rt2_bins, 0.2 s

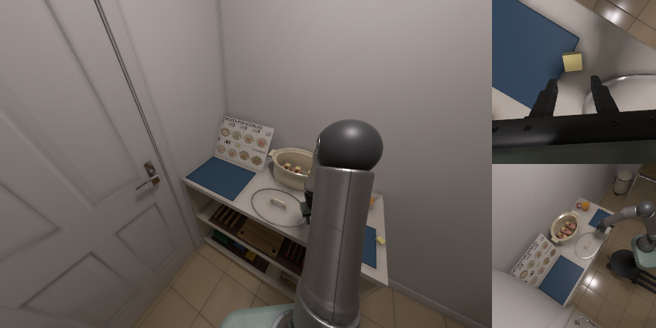R 423 -207 70, -2 -24 -97, 6 97 -24, 44. Base. Head -5 38. Camera 18 142 739, 78 -7 -62, -9 -100 0

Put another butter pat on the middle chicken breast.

0 117 127 122 124 130 132 152 128 128 128 128 128
